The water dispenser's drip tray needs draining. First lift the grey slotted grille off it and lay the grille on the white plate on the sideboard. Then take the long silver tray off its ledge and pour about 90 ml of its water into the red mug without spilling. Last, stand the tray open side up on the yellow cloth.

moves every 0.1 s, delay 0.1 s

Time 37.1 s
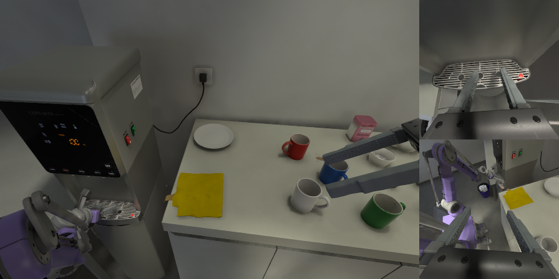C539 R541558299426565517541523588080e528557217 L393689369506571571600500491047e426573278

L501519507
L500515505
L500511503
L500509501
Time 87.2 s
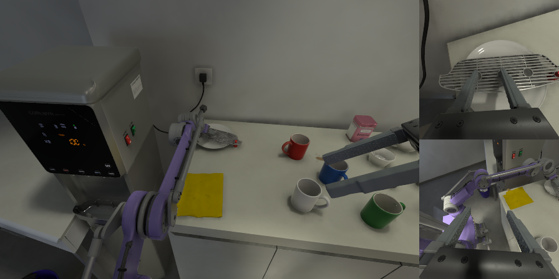C539 R541558299426565517541523588080e528557217 L496656453530571564592498460049e463604310

hold
hold
hold
hold
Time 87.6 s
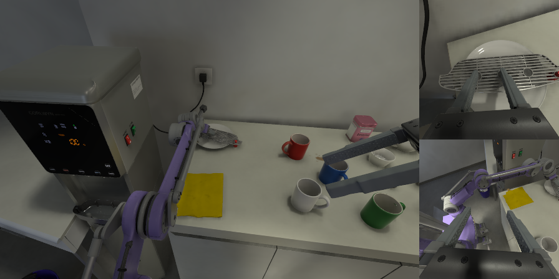C539 R541558299426565517541523588080e528557217 L496656453530571564592498460049e463604310

hold
hold
hold
hold
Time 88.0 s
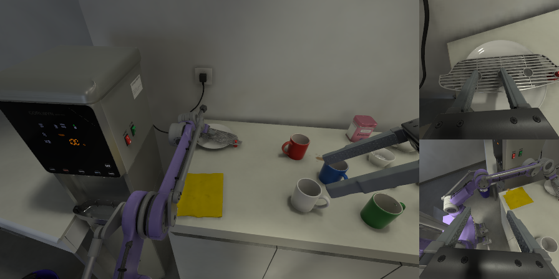C539 R541558299426565517541523588080e528557217 L496656453530571564592498460049e463604310

hold
hold
hold
hold
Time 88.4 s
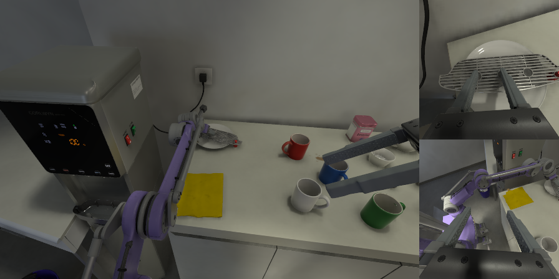C539 R541558299426565517541523588080e528557217 L496656453530571564592498460049e463604310

hold
hold
hold
hold
